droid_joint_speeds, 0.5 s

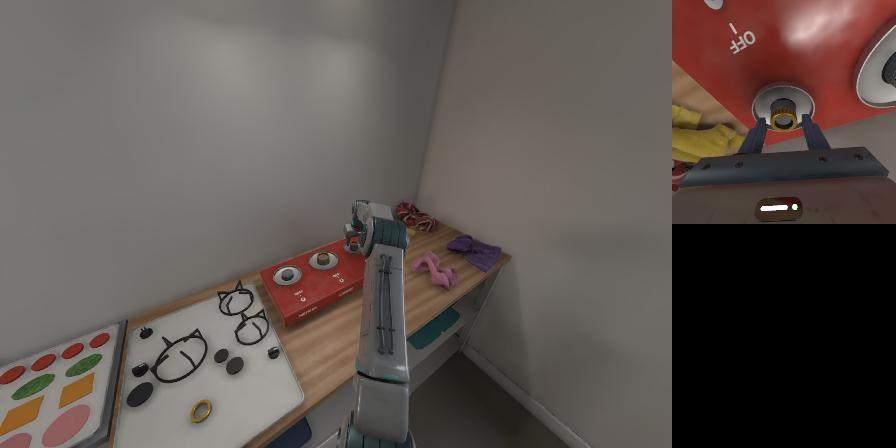R joints 41 56 15 57 -8 49 -13, 690 -400 106, 33 -10 -94, 29 96 0, 50. Torso joints 536. Base. Camera 1 104 711, 74 -44 -51, -51 -86 0

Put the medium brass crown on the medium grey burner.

[-0.03, -0.26, 0.00, 0.36, 0.02, -0.08, 0.07, 0.54, 0.000, 0.000, 0.000, 0.000]
